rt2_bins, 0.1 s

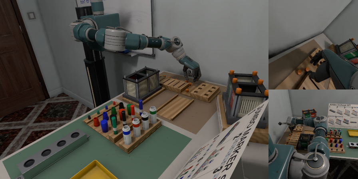R 628 148 52, 0 1 -100, 95 31 0, 25, tips 15 27 124, 24 66 125, 6 67 126, -10 40 66, -21 39 59. Base. Camera 1055 -723 490, -64 62 -46, 72 69 -8

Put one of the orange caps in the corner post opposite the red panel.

0 126 129 127 129 127 118 188 128 128 128 128 128 128 128 128 128 128 128 128 128 128 128 128 128 128
